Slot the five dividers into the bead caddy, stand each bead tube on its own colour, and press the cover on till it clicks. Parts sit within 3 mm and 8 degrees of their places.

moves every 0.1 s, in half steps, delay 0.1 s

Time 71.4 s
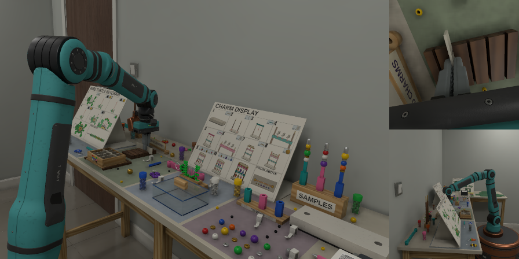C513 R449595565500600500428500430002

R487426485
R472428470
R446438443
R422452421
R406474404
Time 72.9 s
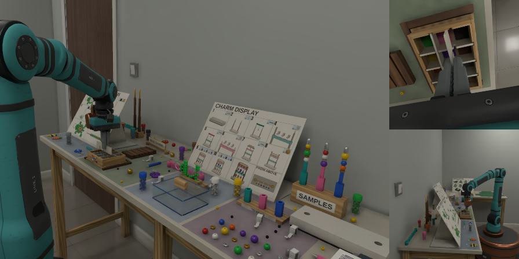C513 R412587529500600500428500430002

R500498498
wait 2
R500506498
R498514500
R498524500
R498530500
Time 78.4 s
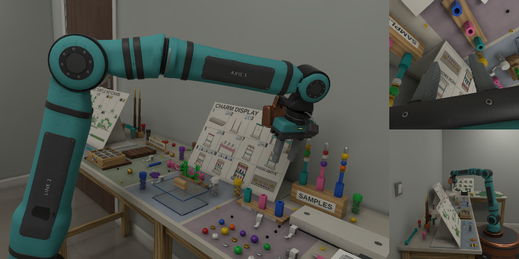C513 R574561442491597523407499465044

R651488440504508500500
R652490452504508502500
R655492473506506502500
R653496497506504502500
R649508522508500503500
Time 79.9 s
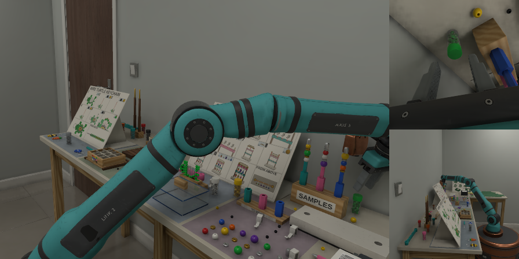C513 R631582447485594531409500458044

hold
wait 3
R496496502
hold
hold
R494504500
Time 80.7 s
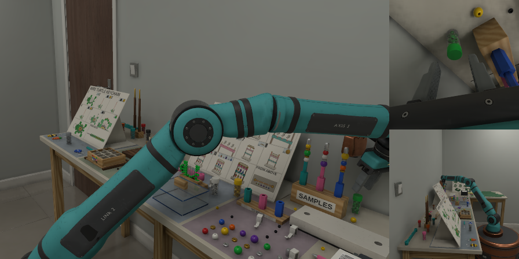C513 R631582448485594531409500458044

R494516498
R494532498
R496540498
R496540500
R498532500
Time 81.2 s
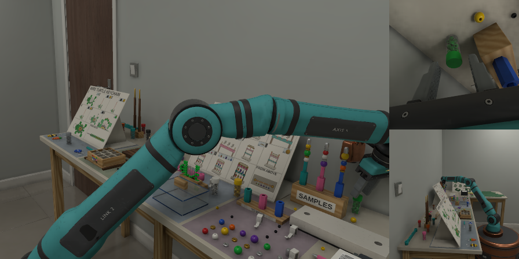C513 R630588447485594531409500457044

R498518500
hold
hold
R498496500500500500460
R496496500500500500460
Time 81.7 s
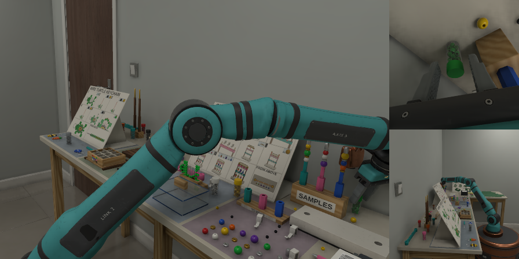C513 R630591447485594531409500458038

R498496500500500500462
hold
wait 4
R496482500
R496466500
R496440500
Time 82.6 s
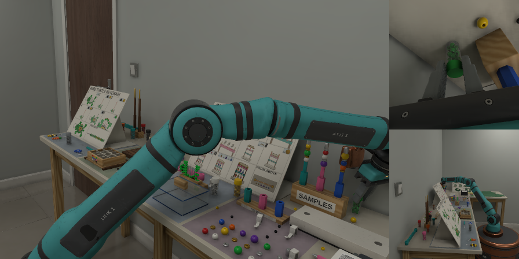C513 R630589447485594531409500458024

R496422500
R498404498500498498500
R498390498502498498500
R494370501504498496500
R487356509506498497500
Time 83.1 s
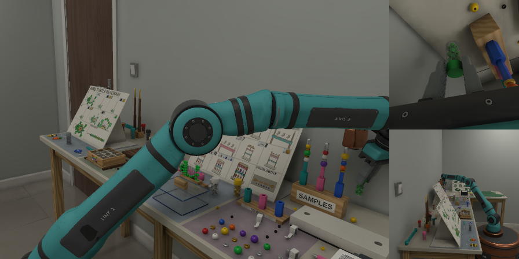C513 R630571447486594532410501457024

R472348526
R452352542504500496500
R429366560502504498500
R408380573500506500500
R387400577498506502500
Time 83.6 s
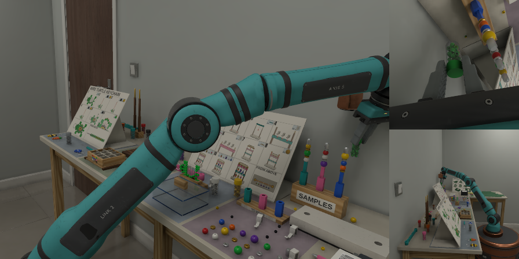C513 R621542456488593534409504458024

R371418578498508502500
R360440573498508502500
R350458566498510502500
R347480560498510502500
R343498557500510502500
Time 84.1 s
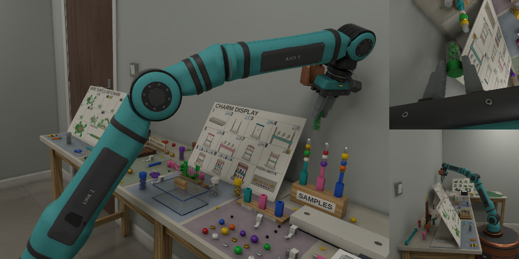C513 R593531471489594533407502464024

R339510557500508502500
R339520555500508502500
R339526555500508502500
R341530555500510500500
R341532555500510500500
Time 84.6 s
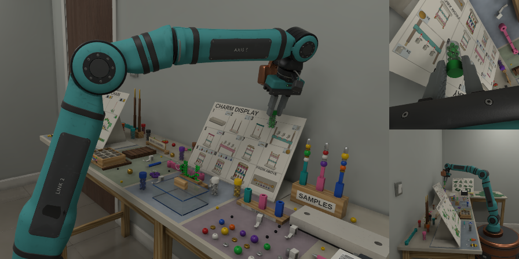C513 R561535482490594533405500470024

R341534555500510500500
R341536555500510500500
R343536555500510500500
R343536555500510500500
R343536555500510500500
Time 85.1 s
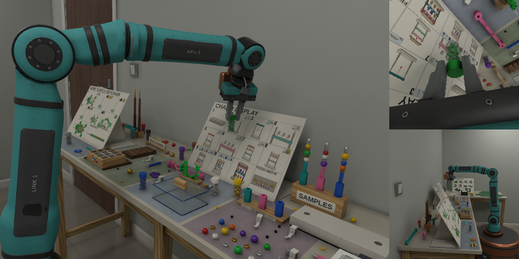C513 R529543494493594533403501477024

R343538553502510502500
R343538553502510500500
R343538553502510502500
R343538555500510500500
R343538555500512500500
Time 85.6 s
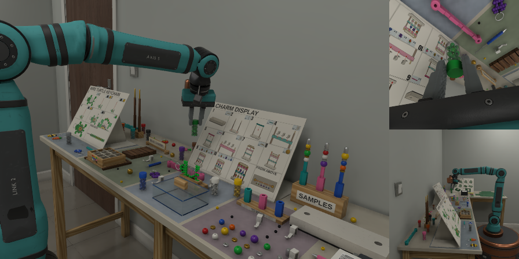C513 R497552505495594533401500484024

R343538555502512500500
R343538553502510502500
R343538553502510502500
R343538555502510502500
R345538555502510500500
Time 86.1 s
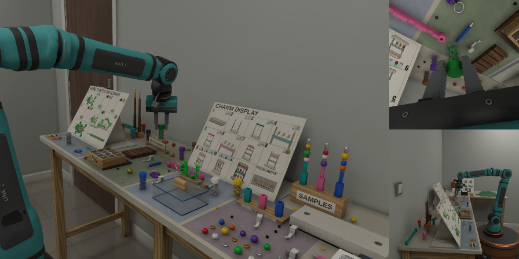C513 R465561516498594534400500492024

R345536555502510500500
R345538555502510502500
R353536552502510502500
R366532547502508502500
R397524536502506502500
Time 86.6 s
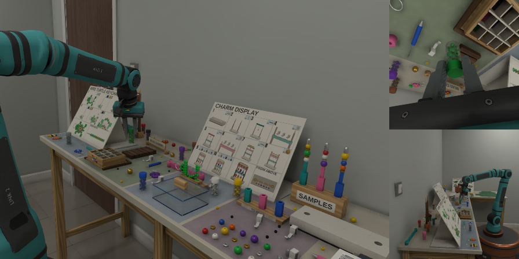C513 R435569527501594534400501500024

R428514526
R461506515500502502500
hold
hold
hold
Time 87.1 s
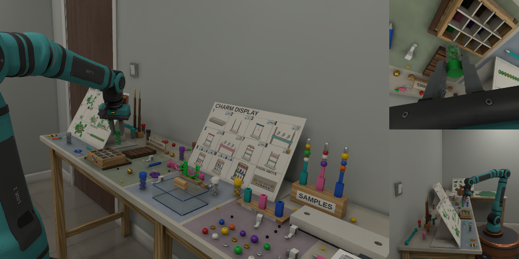C513 R425571531500594534400500501024

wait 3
R500498496
R502498496
hold
R500498498
hold
hold
R498508498
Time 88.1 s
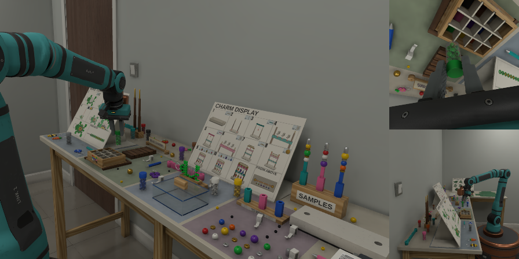C513 R426571531500594534400500501024

R500520498
R500540498
R500554498
R498556498
R498550498
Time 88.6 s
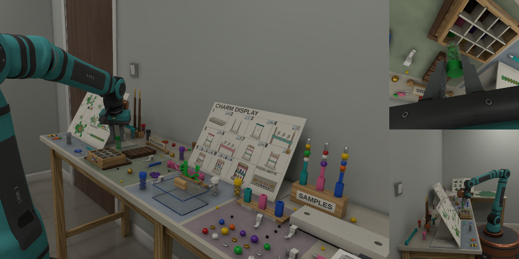C513 R426579531500594534400500501024

R498544498
R500542498
R500538500
R500530498
R498518498
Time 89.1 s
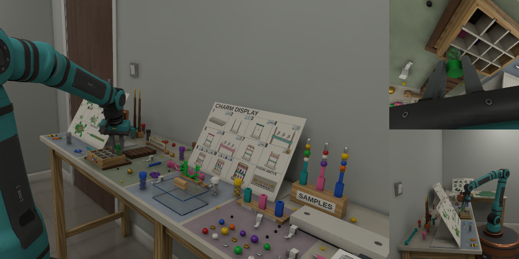C513 R426588531500594534400500501024

hold
hold
hold
R500500498500500500510
R500500498500500500507
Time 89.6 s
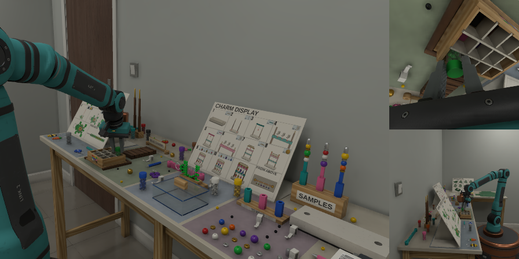C513 R426589531500594534400500501034

hold
hold
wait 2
R498486500
R500470500
R502446500
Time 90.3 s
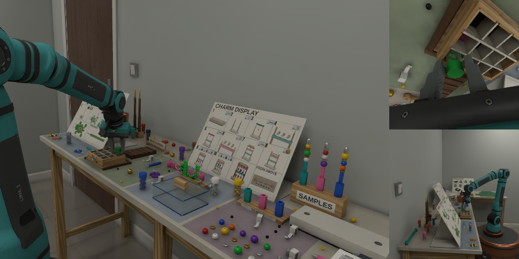C513 R426588531500594534400500501031

R510430501498500500500
R530424506494502500500
R555430515488502501500
R590450528484504501500
R617468536480504500513
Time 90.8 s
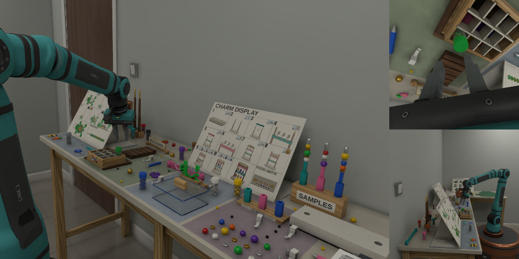C513 R433574533500596529400500502031

R635490541478504500500
R643504542476504500500
R645514542478504500500
R645520542478504500500
R643524542480504498500
